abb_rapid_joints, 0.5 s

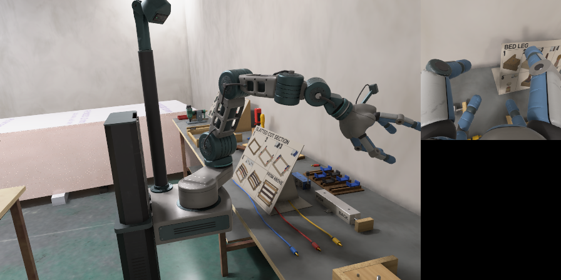R joints -48 113 21 82 -41 29 116, 577 -279 333, 75 -25 -61, -60 -65 -47, 101, tips 0 -62 157, 93 0 158, 0 58 158, -41 0 157. Torso joints 572. Base. Camera -86 -982 597, 20 95 -25, 97 -22 -7
MoveAbsJ [-48.2,113.4,20.9,81.6,-41.3,28.9,115.8], vmax, fine, tool0;
g_MoveTo 100.8;
Set_thumb [0.0,-61.9,157.5];
Set_index [93.2,0.0,157.6];
Set_middle [0.0,57.9,157.7];
Set_ring [-41.0,0.0,157.4];
Set_torso [572.1];
Set_base [0.0,0.0,0.0];

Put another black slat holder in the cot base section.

MoveAbsJ [-34.4,95.0,32.1,67.0,-69.2,34.5,115.5], vmax, fine, tool0;
g_MoveTo 101.1;
Set_index [93.1,0.0,157.6];
Set_middle [0.0,58.2,157.6];
Set_ring [-40.2,0.0,157.3];
